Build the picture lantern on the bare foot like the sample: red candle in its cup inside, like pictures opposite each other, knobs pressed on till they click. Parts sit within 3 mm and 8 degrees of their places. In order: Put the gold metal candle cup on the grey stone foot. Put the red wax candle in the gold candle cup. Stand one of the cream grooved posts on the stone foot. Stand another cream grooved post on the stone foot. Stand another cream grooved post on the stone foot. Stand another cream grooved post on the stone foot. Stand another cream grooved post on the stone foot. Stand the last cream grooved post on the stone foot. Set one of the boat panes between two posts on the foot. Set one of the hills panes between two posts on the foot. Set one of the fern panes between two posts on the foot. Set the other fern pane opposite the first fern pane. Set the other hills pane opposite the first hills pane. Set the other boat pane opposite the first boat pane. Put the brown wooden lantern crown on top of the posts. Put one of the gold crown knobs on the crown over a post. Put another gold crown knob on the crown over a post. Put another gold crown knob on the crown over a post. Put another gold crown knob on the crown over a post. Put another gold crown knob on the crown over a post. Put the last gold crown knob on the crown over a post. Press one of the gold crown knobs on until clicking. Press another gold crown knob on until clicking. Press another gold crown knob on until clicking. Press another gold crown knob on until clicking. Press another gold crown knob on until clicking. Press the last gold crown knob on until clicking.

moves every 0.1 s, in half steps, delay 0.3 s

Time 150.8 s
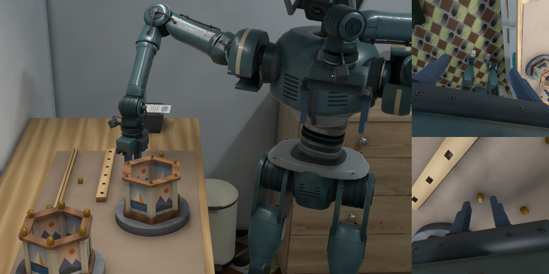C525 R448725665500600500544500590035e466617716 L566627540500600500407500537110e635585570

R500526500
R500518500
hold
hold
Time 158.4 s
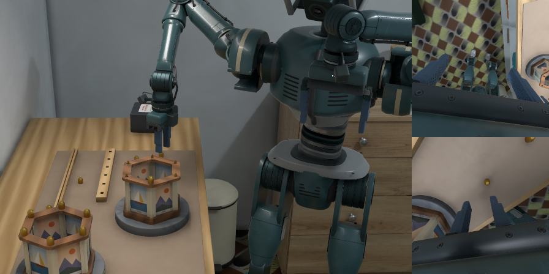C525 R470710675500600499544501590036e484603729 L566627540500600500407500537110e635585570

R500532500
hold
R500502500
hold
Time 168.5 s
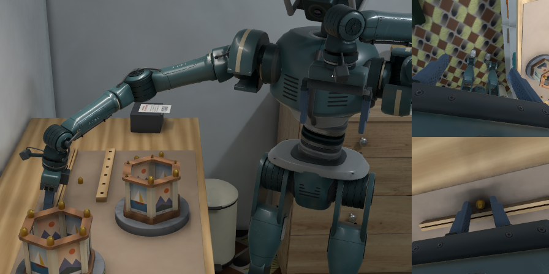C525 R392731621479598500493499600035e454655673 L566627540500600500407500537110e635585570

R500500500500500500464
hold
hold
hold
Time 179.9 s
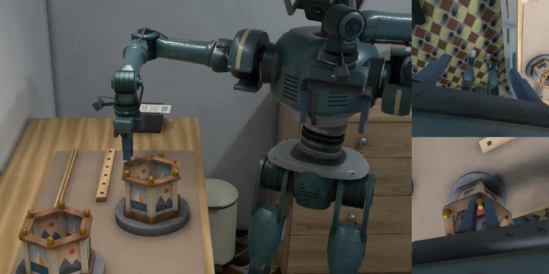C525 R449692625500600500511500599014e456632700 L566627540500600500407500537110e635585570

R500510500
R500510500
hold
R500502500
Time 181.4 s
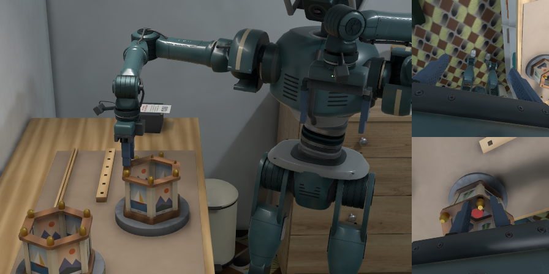C525 R449695625499600500511500599035e456632700 L566627540500600500407500537110e635585570

R499452527
R499462555
R499486585e543446573
R497510601501500498500e556446585
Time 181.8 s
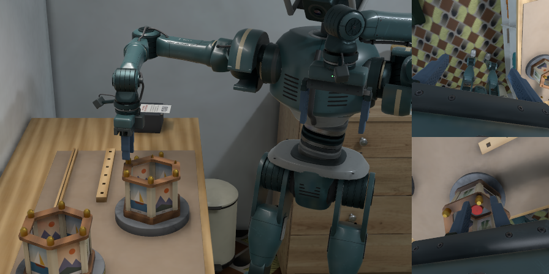C525 R449689627499600500511500599035e456631701 L566627540500600500407500537110e635585570

R495524607
R496534605
R496540603
R498544599
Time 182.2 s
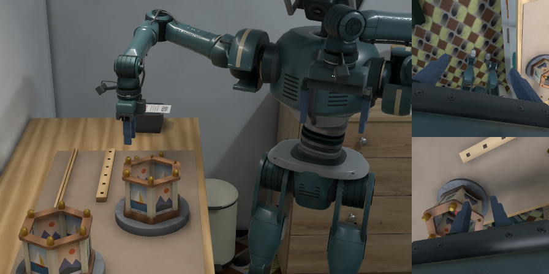C525 R448687645500600500511500599035e464621715 L566627540500600500407500537110e635585570

R498548599
R497550597
R495552594e539492527
R496556592e532500522
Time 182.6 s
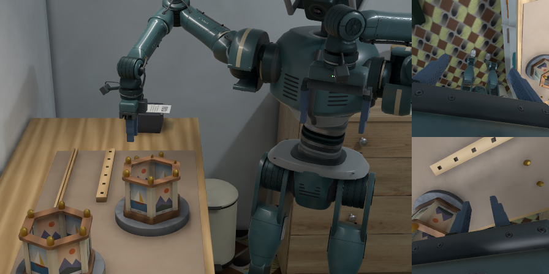C525 R448696667500600500511500599035e478612728 L566627540500600500407500537110e635585570

R497560590e524504517
R497566584e511510510
R496572575e500518506
R497566554
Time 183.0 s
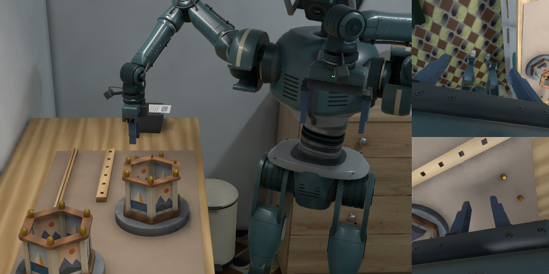C525 R447708687500600500511500599035e486609734 L566627540500600500407500537110e635585570

R499550525
R500530506
R500514500
R500502500
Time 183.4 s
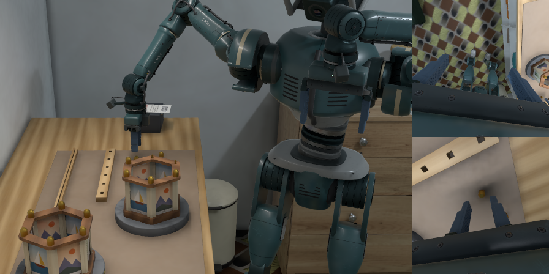C525 R446722701500600500511500599035e487612735 L566627540500600500407500537110e635585570

hold
hold
R500506500
R500514500
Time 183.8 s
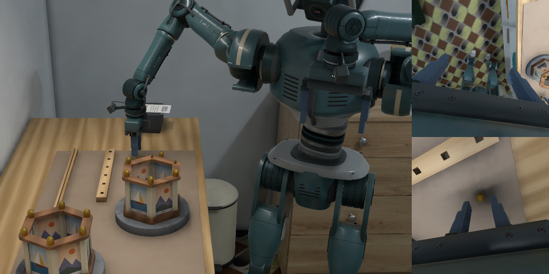C525 R446724702499600500511500599035e485614734 L566627540500600500407500537110e635585570

R500524500
R500530500
R498526499
R498518499
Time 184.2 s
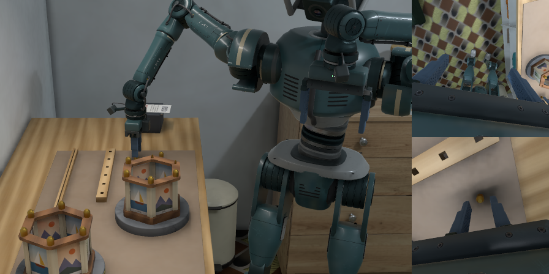C525 R446726702499600500511500599035e484614734 L566627540500600500407500537110e635585570

R500508500
hold
R500500500
hold
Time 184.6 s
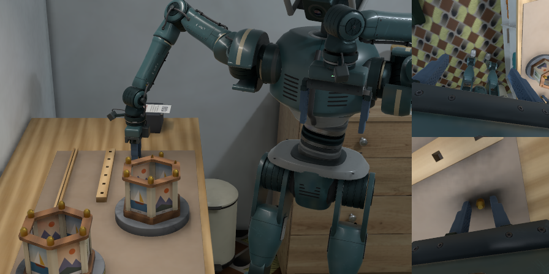C525 R446731702500600500511500599035e481617732 L566627540500600500407500537110e635585570

R500500500500500500464
hold
hold
hold
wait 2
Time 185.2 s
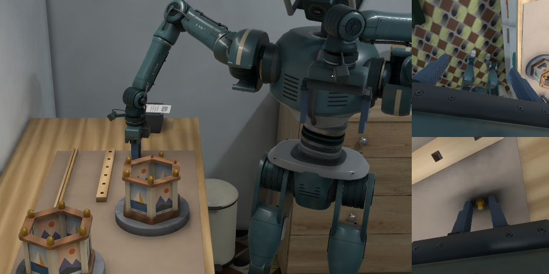C525 R446731702500600500511500599026e481617732 L566627540500600500407500537110e635585570

R500498500
R501484498
R503466492e519488511
R508446471e525480513
R515430446e521478508
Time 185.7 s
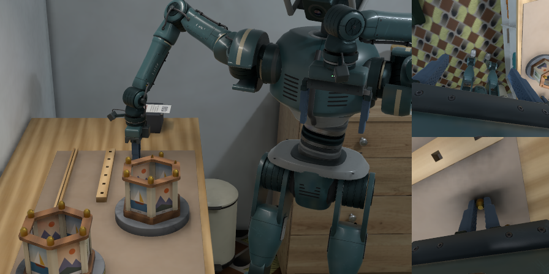C525 R446731702499600500511500599015e481617732 L566627540500600500407500537110e635585570

R520428427
R524432417
R525438409
R525440407
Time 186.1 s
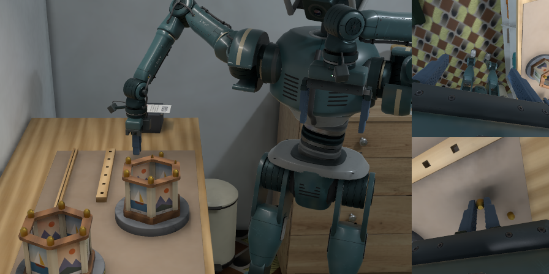C525 R448720696499600500511500599015e485613734 L566627540500600500407500537110e635585570

R526444405
R529446404e464518476
R529450404e455530471
R527450403e447536459
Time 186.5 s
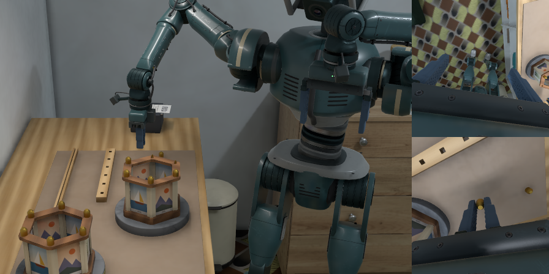C525 R453707677499600500511500599015e483610732 L566627540500600500407500537110e635585570

R526454401e438540448
R528458401
R525470413
R520484428
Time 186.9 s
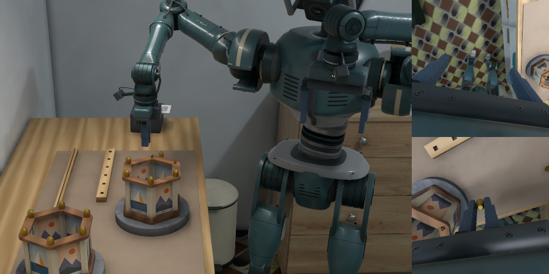C525 R459696656500600500511500599015e474615725 L566627540500600500407500537110e635585570

R511502457
R504516484
R501514498
hold
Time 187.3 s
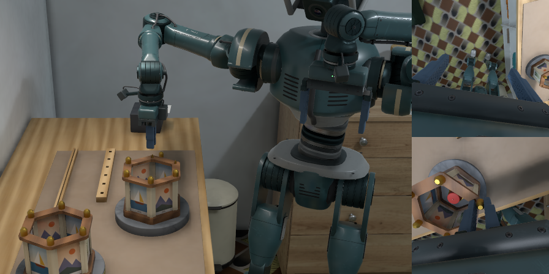C525 R464689638500600500511500599015e462624712 L566627540500600500407500537110e635585570

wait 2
R499502502
R499504502
R500508500
R500510500
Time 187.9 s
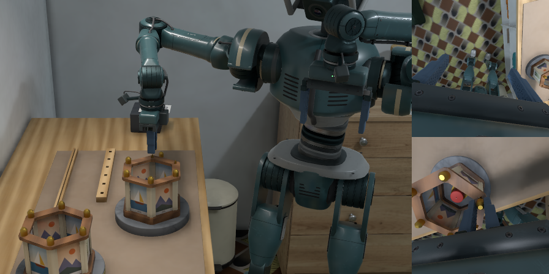C525 R465691635500600500511500599015e461626710 L566627540500600500407500537110e635585570

R500510500
R500510500
R500510500
R500508500
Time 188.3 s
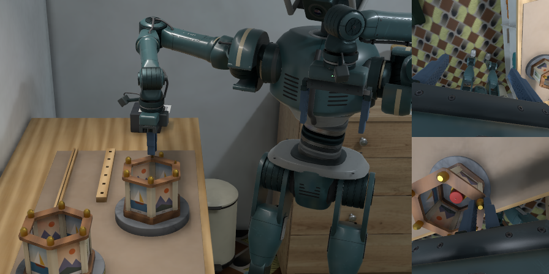C525 R465693636500600500511500599015e460626710 L566627540500600500407500537110e635585570

R500504500
R500502500
hold
hold
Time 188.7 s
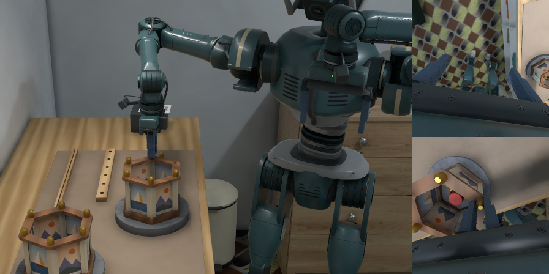C525 R465695636500600500511500599015e460626710 L566627540500600500407500537110e635585570

R500502500500500500521
hold
hold
hold
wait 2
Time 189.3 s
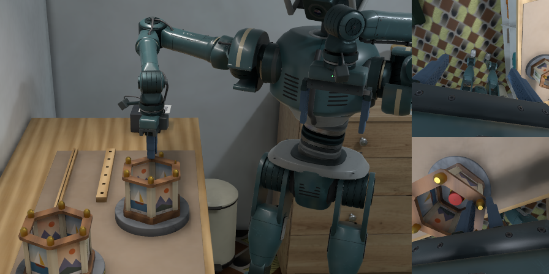C525 R465695636500600500511500599026e460626710 L566627540500600500407500537110e635585570

R500490500
R500476500
R501464509
R501454526
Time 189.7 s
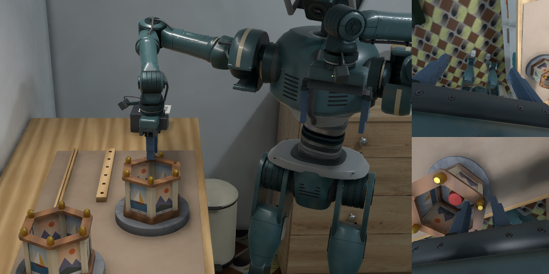C525 R465695636500600500511500599036e460626710 L566627540500600500407500537110e635585570

R502462554
R501484584e565458577
R503508601e582458583
R502524605
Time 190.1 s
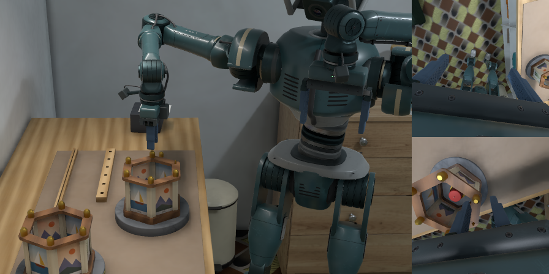C525 R465687639500600500511500599036e462624713 L566627540500600500407500537110e635585570

R501534603
R502540601
R502544599
R502548599e575484534
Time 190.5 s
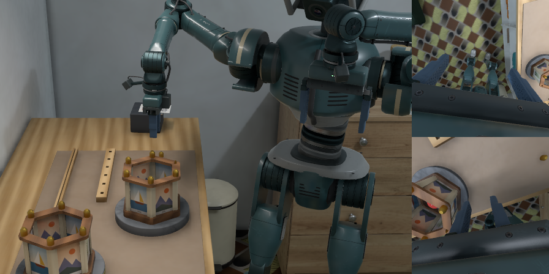C525 R465689660500600499511501599036e479615730 L566627540500600500407500537110e635585570

R503550597e565492526
R502552594e554496520
R502558592e536482507
R502562588e505468487
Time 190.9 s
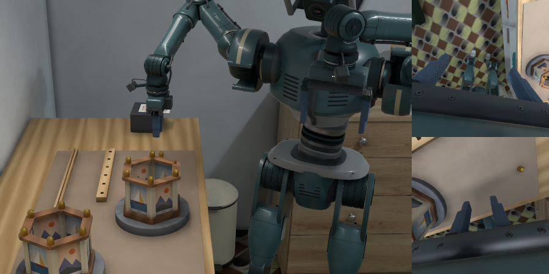C525 R466699682500600499511501599036e496609739 L566627540500600500407500537110e635585570

R502566582e475462474
R500570570e448472466
R500564551e438488465
R499550525e441498468
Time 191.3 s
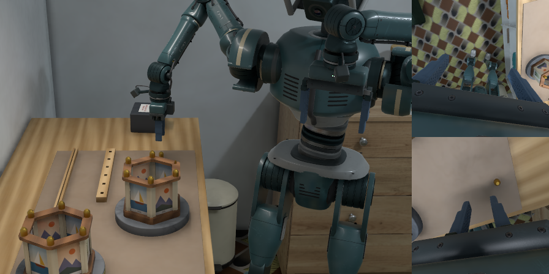C525 R466711701500600500511500599036e504605741 L566627540500600500407500537110e635585570

R500530506e460504477
R500512500
hold
hold
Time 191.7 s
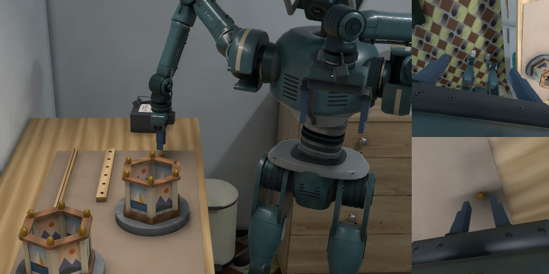C525 R466723710500600500511500599036e493601734 L566627540500600500407500537110e635585570

hold
R500506500
R500514500
R500524500
R498530499
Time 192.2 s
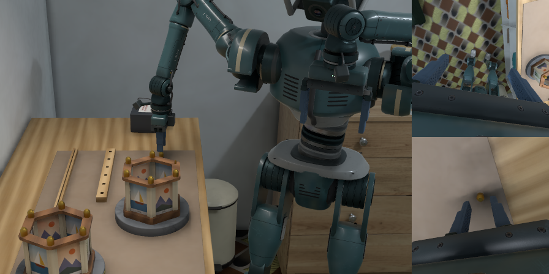C525 R466724710500600500511500599036e490602733 L566627540500600500407500537110e635585570

R498526499
R500518500
hold
R500502500
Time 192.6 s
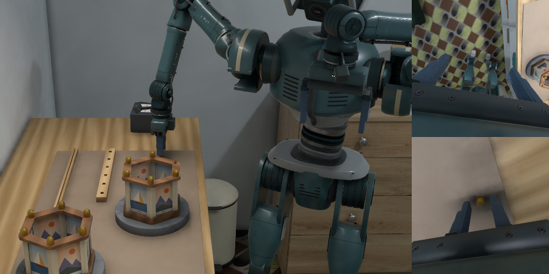C525 R466729710500600500511500599036e487605732 L566627540500600500407500537110e635585570

hold
hold
R500500500501500498464
hold
hold
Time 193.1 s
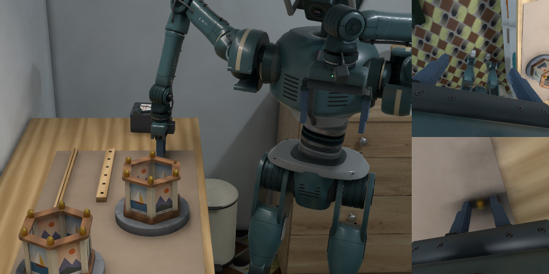C525 R466731710500600500511500599036e486607732 L566627540500600500407500537110e635585570

hold
hold
hold
R500492500
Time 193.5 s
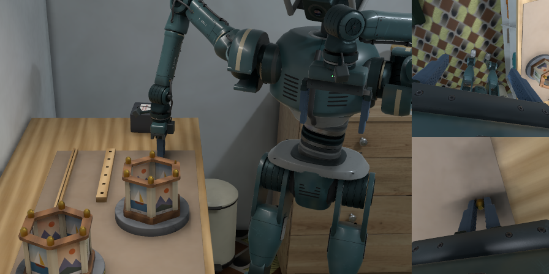C525 R466731711500600500511500599015e485607732 L566627540500600500407500537110e635585570

R501480498
R499462485
R495446462e522470499
R496438437e520472499
R497440422e510480495
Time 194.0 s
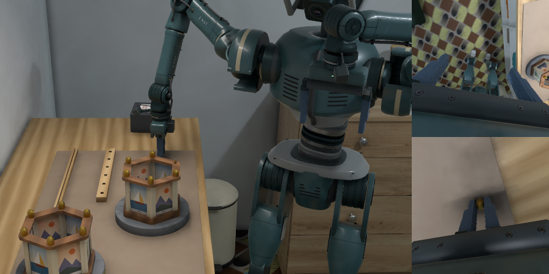C525 R466729710500600500511500599014e486605732 L566627540500600500407500537110e635585570

R498444412e498488493
R501448409e490496492
R505452406e481504489
R507454405e473510486
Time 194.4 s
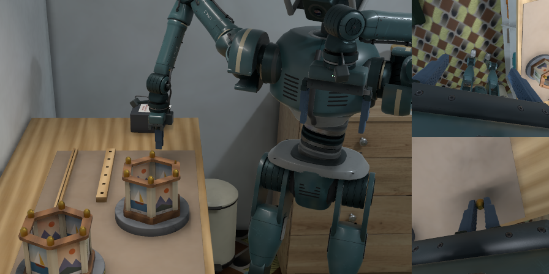C525 R465717698500600500511500599014e490600731 L566627540500600500407500537110e635585570

R511456406e465518485
R515458406e458524480
R518460404e449532475
R522462406e443540469
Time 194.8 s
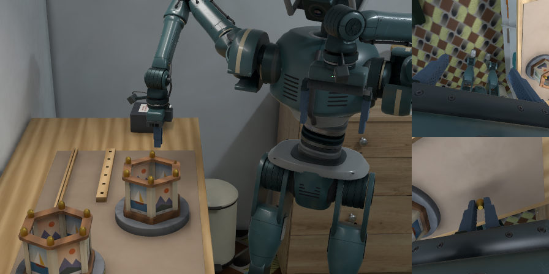C525 R466706678501600501511499599014e486600729 L566627540500600500407500537110e635585570

R524462405e438548460
R528464406e434558448
R532468405e430572436
R536470407
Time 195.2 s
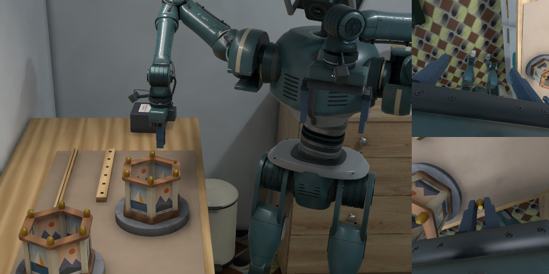C525 R470698658501600500511500599014e476606723 L566627540500600500407500537110e635585570

R535478415499500502500
R531488428
R522500453
R510512478
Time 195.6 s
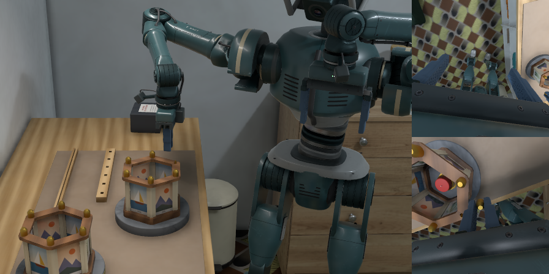C525 R477691638501600500511499599014e461621710 L566627540500600500407500537110e635585570

R502516494
R500510500
hold
hold
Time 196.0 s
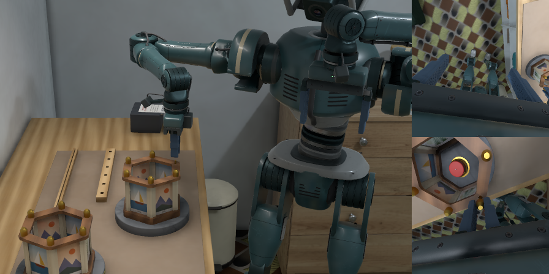C525 R482690627500600501511499599014e455635697 L566627540500600500407500537110e635585570

hold
R499502502
R499504502
R500506500
R500508500
